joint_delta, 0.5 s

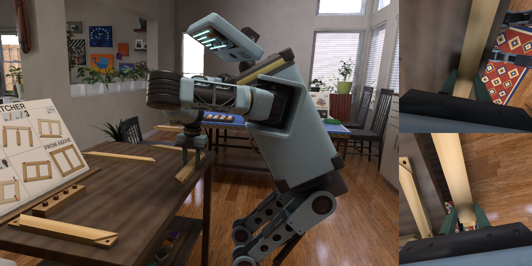R joints 135 66 -105 129 -87 85 -110, 399 -290 904, 1 0 -100, -14 -99 0, 37. L joints 130 30 -112 135 84 -72 6, 330 104 840, 1 -1 -100, -99 14 -2, 37. Torso joints 370. Base. Camera 192 1168 1201, 10 -97 -21, -99 -11 3

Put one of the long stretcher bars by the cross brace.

R500500500501500500501463 L499507499505498500504490 B500500500
